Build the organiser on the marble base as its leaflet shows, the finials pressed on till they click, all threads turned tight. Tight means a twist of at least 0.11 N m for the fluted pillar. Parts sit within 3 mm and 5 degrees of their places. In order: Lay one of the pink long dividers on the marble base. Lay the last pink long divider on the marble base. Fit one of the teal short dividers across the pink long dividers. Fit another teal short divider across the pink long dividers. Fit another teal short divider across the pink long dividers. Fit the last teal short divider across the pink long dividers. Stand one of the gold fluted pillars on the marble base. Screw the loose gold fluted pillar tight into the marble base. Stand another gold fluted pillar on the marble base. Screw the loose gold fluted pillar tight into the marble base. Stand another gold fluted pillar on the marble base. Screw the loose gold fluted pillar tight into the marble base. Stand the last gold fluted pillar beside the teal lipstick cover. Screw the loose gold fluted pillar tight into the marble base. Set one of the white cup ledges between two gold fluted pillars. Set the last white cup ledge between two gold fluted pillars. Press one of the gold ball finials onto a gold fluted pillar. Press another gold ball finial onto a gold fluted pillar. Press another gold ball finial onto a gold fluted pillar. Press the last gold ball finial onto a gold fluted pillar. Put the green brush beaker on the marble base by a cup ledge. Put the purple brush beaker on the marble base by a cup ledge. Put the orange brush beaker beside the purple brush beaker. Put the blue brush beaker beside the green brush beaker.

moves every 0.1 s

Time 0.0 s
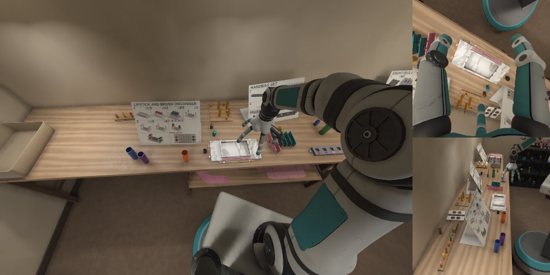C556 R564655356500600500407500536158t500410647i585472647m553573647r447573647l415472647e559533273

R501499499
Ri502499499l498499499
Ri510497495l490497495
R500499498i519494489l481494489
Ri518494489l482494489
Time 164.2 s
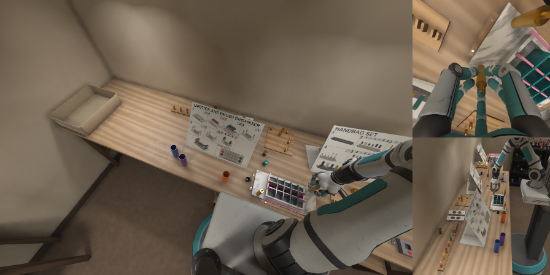C556 R646700306500600499421500561028t500478646i521493646m513518647r487518646l479493646e604549277

R499499499
hold
hold
Rt500503500i498501500m498496499r501498500l503501500
R500500499t500504500i496501500m497495499r502497500l504501500
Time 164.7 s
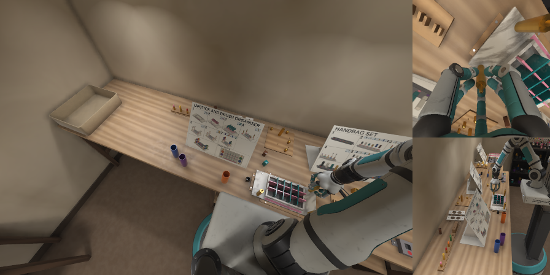C556 R646700306500600499419500558025t500480646i521494646m512516647r488517646l480494647e604549277

Rt500504500m497496500r502497500l505501500
R499500499501502500500t500504500i496501500m497496500r502496500l505501500
R499499499501505500500t500504500i496501500m500501500r502496500l505502500
R500499499500511500500t500505500i496501500m500501500r503496500l501500500
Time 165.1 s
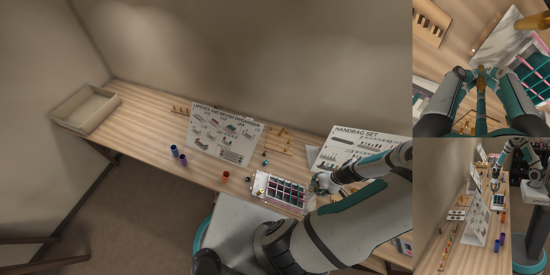C556 R646700306500600500422500562018t500484647i516495647m510514647r490514647l484495647e604549277

R500499499500527500500t500499500i496502500r501500500l500500499
R499500499500544500500t500502499i498501499m498497498r502497498l504501498
R499500499500552500500t500506496i492503495m494492495r504491495l510503495
R499499500500553500500t500511494i487504492m491488492r508487492l515505492
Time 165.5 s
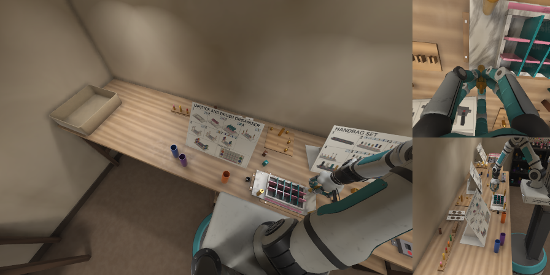C556 R646700306500600500475500597016t500485646i514495646m510513646r491514647l485495646e604549277

R499499499500553500500t500511494i486505491m491487492r509486491l516505491
R500499499500553500500m491488492
R500499499500553500500
R500498499500553500500
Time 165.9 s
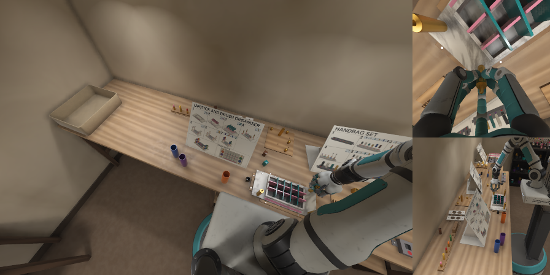C556 R646700306500600500552500586014t500485646i514495646m510512646r492514646l486495646e604550277

R500498499500553500500r507486491
R500499499500553500500
R500498499500553500500
R500498499500553500500
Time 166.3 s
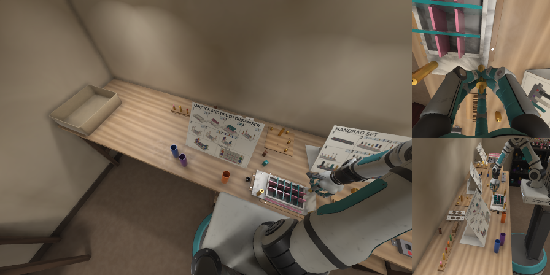C556 R646700306500600500597500523014t500485646i514495646m510512646r492514646l486495646e604550277

R500498499500553500500
R500498499500553500500
R500498499500553500500
R500498499500553500500
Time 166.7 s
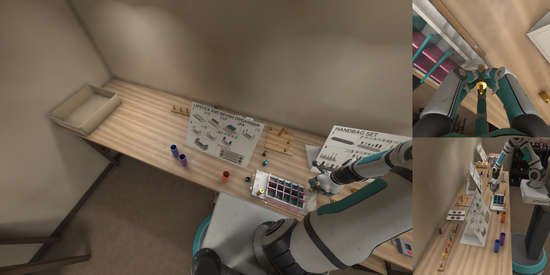C556 R646700306500600500585500447014t500485646i514494646m510512646r492513646l486495646e604550277

R500498499500553500500
R500498499500553500500i487506492m490490492l516505491
R499498499500553500500
R499498499500553500500
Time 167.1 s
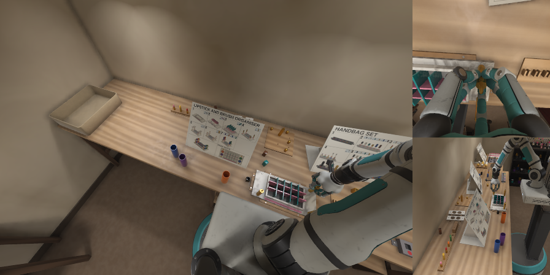C556 R646700306499600500522500402014t500485646i514495646m509512646r492513646l486495646e604550277

R499498499500553500500
R499498498499553500500
R499498498499553500500
R499498499500549499500
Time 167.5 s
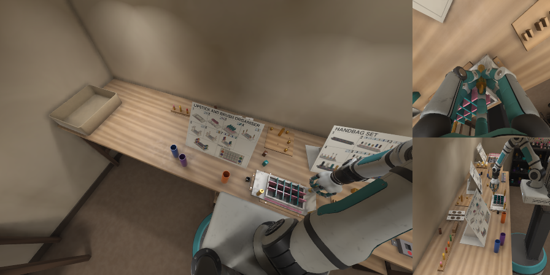C556 R646700306499600500446500416014t500485646i514495646m509512646r492513646l486495647e604550277

R499498499500531499500
R499498499500511500500
hold
hold
Rt500508496i491505495m493492495r506490494l513504493
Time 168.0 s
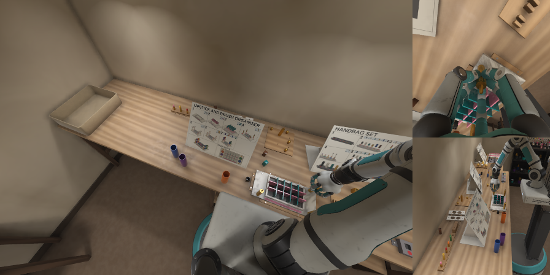C556 R646700306500600500432500427014t500485646i514495646m509512646r492513646l486495647e604550277

R499498499500499500500t500503499i497502498m498497498r502497498l504502498
R499498499500496500500t500499500i501500500m500501500r500501500l499500500
R499498499500489500500
R499499499500472500500m500501500r500500499
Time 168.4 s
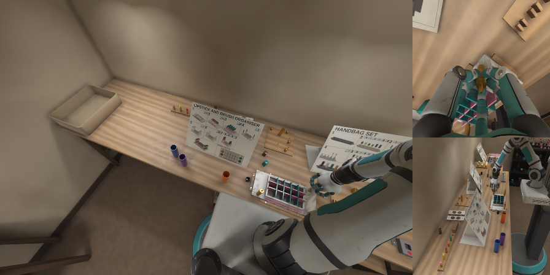C556 R646700306500600500442500419018t500483647i516494647m510514646r491515647l484494647e604549277

R499499499500456500500t500499499i500500499m501500499r499501499l499500499
R500499499500449500500t500497499i502499499m502502499r498503499l497500499
R500499499500447500500t500495499i505498499m503503500r497504500l494499499
R499499499500447500500t500496500i505498500r497503501l496499500
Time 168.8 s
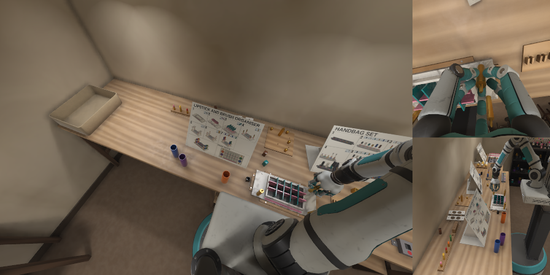C556 R646700306500600500504500400023t500480646i518494646m511515646r489517646l481494646e604549277

R499499499500447500500i503499501r498501501
R500499500500447500500m501501501
R500500500501447500500
R500500499501447501500
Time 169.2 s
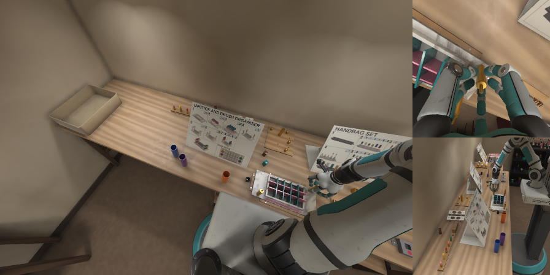C556 R646700306500600500581500441028t500478646i521493646m513517647r487518647l479493646e604549277

R499499498500447500500
R500499499500447500500
R499499499500447500500
R500499499500447500500
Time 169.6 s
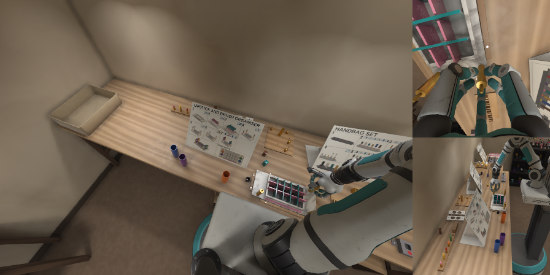C556 R646700306500600500600500506028t500478646i521493647m513518647r487518647l479493646e604550277

R499499499500447500500
R500499500500447500500
R499499499500447500500
R499499499500447500500
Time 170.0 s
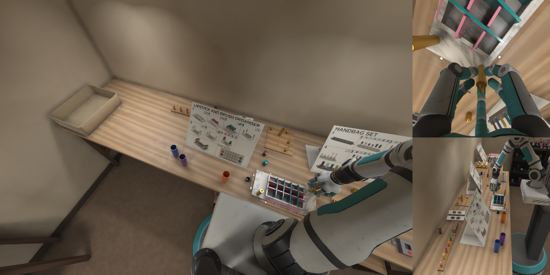C556 R646700306500600500566500576028t500478646i521493647m513517647r487518647l479493646e604549277

R500499499500447500500
R500499499500447500500
R499499499500447501500
R499499499500447500500
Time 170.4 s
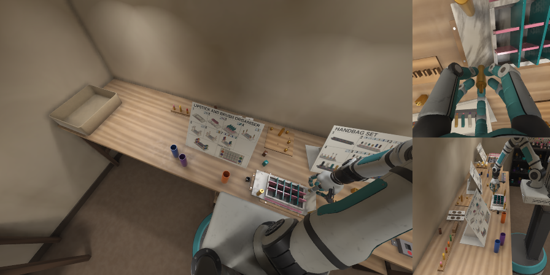C556 R646700306500600500482500598028t500478646i521493647m513517647r487518647l479493646e604549277

R500499499500447500500
R500499499500447500500
R500499500500450500500
R499500499500469500500
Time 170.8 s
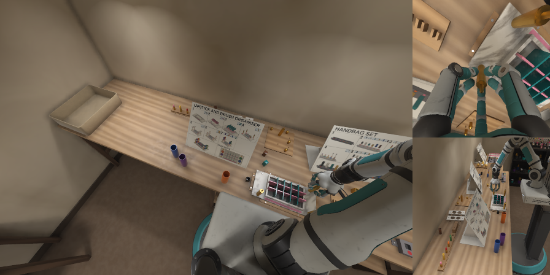C556 R646700306500600499421500561028t500478646i521493647m513517647r487518647l479493646e604550277

R499500499500489500500
hold
hold
Rt500501500i499501500m498498499r501499500l501500500
Rt500504500i496502500m496496499r503496500l504501500
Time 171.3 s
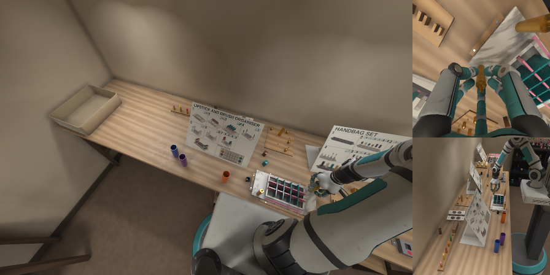C556 R646700306500600499418500558026t500478646i521493647m512517647r488517647l480493646e604550277

R499500499501501500500i495502500m496496500
R499500499501502500500t500504500i495501500m497496500r503496500l504502500
R500499499500505500500t500504500i495501500m497496500r503496500l504502500
R500499499500511500500t500504500i495502500m497496500r503495500l504502500
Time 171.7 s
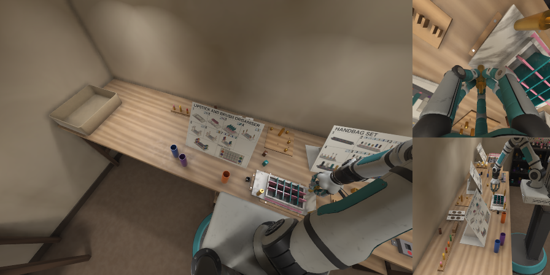C556 R646700306500600500422500562017t500483647i516495647m510513647r491514648l483495647e604550277

R500499499500527500500t500504501i497501500m500500499r500499500l499500500
R500499499500544500500t500503498i494502496m496495496r503494496l506501497
R500500499500552500500t500507495i489504492m492490492r507489492l512503493
R500500499500553500500t500510493i485505490m489486490r510484489l516505491
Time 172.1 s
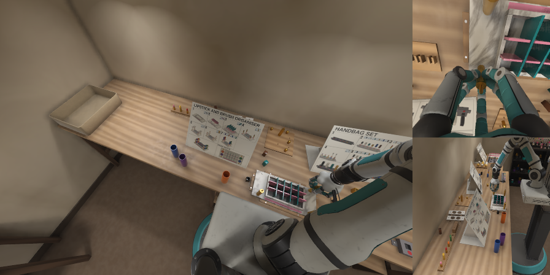C556 R646701306500600500475500597015t500485646i514495646m509512646r492513647l485495646e604550277

R500499499500553500500r509485490
R500498499500553500500t500509495l514504492
R500498499500553500500
R500498499500553500500i486506491
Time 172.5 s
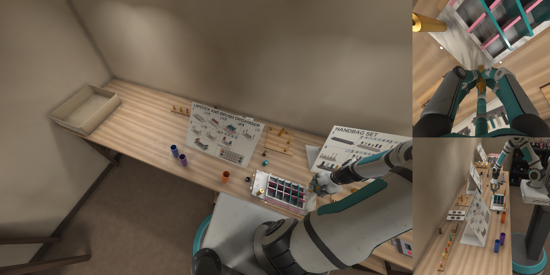C556 R646701306500600500551500586014t500485646i514495646m509512646r492513647l485495646e604550277

R500498499500553500500
R500498499500553500500
R500498499500553500500
R500498499500553500500
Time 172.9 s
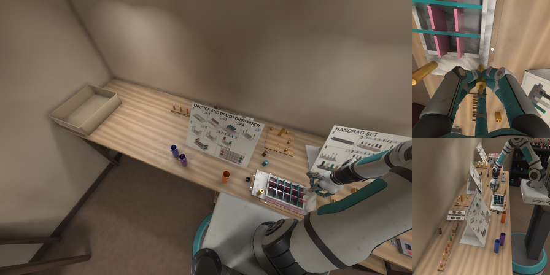C556 R646701306500600500597500523014t500485646i514495646m509512646r492513647l485495646e604550277

R499498499500553500500
R499498499500553500500m489489492r508486491l513505492
R499498499500553500500
R499498499500553500500
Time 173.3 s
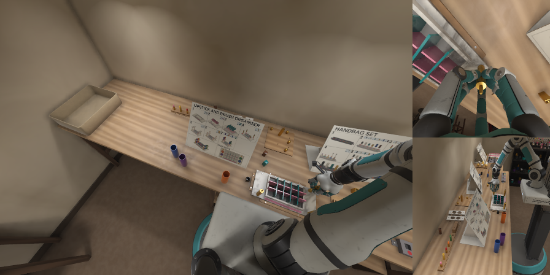C556 R646701306500600500590500456014t500485646i514495646m509512646r492513647l485495646e604550277

R499498498500553500500
R499498498500553500500
R499498499500553500500
R499498499500553500500
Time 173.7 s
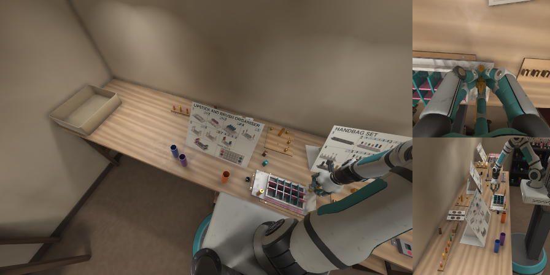C556 R646701306500600500522500402014t500485646i514495646m509512646r492513647l485495646e604550277

R499498499500553500500
R499498499500553500500
R499498499500553500500
R499498499500549500500
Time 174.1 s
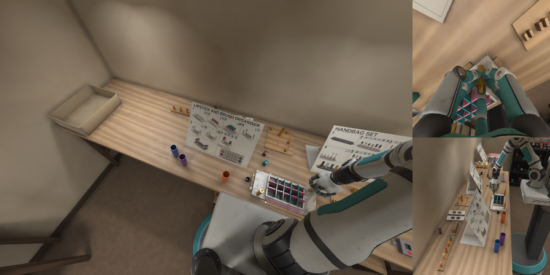C556 R646701306500600500446500416014t500485646i514495646m509512646r492513647l485495646e604550277

R499498499500531500500
hold
R499498499500502500500
hold
